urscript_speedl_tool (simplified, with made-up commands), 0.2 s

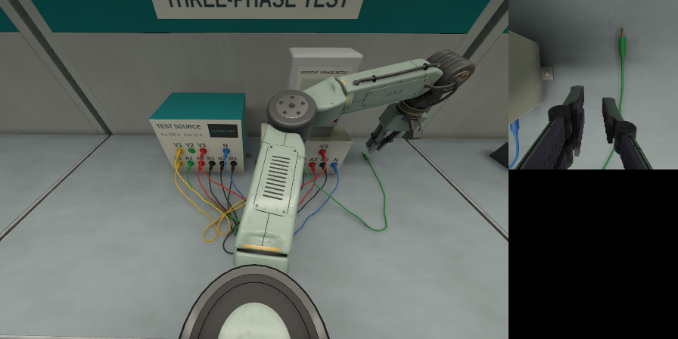R 418 360 464, 1 98 20, 100 1 -6, 19. Base. Head 0 46. Camera 487, 0 72 70, 100 0 0

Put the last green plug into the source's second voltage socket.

speedl(in_tool([0.135, 0.110, 0.090, -0.01, 0.01, 0.02]), a=5)
rq_move(214)
set_base([0.000, 0.000, 0.00])
set_head([0.00, 0.00])
